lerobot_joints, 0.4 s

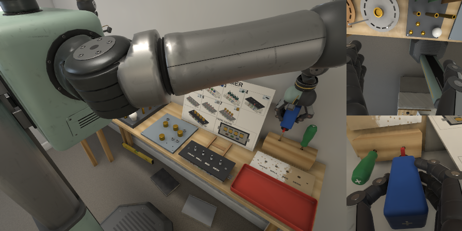R joints 104 51 -122 67 -64 14 20, 638 -477 194, 15 2 -99, 2 100 2, 36, tips 0 -26 144, 23 24 146, 0 27 147, -23 24 146. L joints -8 126 13 128 -68 28 -130, 389 386 349, 0 0 -100, 0 -100 0, 126, tips 0 76 145, 23 -74 147, 0 -74 147, -23 -74 147. Torso joints 825. Base. Camera -64 -496 654, 58 54 -61, 64 -77 -6
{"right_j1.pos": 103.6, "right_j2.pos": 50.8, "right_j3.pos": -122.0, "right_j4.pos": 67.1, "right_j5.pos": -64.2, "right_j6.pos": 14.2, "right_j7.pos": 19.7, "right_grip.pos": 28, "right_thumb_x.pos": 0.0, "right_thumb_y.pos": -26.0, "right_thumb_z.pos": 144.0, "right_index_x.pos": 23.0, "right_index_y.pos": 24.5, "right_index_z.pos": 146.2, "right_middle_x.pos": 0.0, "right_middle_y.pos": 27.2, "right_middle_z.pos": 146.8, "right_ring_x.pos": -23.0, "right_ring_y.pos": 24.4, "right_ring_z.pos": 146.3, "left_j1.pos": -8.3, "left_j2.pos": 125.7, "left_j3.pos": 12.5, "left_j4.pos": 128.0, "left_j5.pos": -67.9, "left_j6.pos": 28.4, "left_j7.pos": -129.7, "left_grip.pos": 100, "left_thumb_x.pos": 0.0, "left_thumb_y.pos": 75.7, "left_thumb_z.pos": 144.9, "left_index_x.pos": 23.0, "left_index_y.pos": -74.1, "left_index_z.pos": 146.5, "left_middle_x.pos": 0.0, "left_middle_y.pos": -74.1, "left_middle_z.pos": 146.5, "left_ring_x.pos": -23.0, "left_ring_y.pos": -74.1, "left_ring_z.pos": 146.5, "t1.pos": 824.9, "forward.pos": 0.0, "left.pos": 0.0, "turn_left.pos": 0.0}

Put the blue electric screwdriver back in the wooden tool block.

{"right_j1.pos": 101.9, "right_j2.pos": 49.9, "right_j3.pos": -125.6, "right_j4.pos": 67.0, "right_j5.pos": -59.0, "right_j6.pos": 14.9, "right_j7.pos": 21.5, "right_grip.pos": 16, "right_thumb_x.pos": 0.0, "right_thumb_y.pos": 4.1, "right_thumb_z.pos": 131.0, "right_index_x.pos": 23.0, "right_index_y.pos": 7.3, "right_index_z.pos": 140.1, "right_middle_x.pos": 0.0, "right_middle_y.pos": 7.6, "right_middle_z.pos": 141.1, "right_ring_x.pos": -23.0, "right_ring_y.pos": 7.2, "right_ring_z.pos": 140.4, "left_j1.pos": -7.6, "left_j2.pos": 126.0, "left_j3.pos": 12.6, "left_j4.pos": 127.8, "left_j5.pos": -68.3, "left_j6.pos": 29.2, "left_j7.pos": -129.9, "left_grip.pos": 100, "left_thumb_x.pos": 0.0, "left_thumb_y.pos": 75.7, "left_thumb_z.pos": 144.9, "left_index_x.pos": 23.0, "left_index_y.pos": -74.1, "left_index_z.pos": 146.5, "left_middle_x.pos": 0.0, "left_middle_y.pos": -74.1, "left_middle_z.pos": 146.5, "left_ring_x.pos": -23.0, "left_ring_y.pos": -74.1, "left_ring_z.pos": 146.5, "t1.pos": 819.8, "forward.pos": 0.1, "left.pos": -0.1, "turn_left.pos": 0.0}
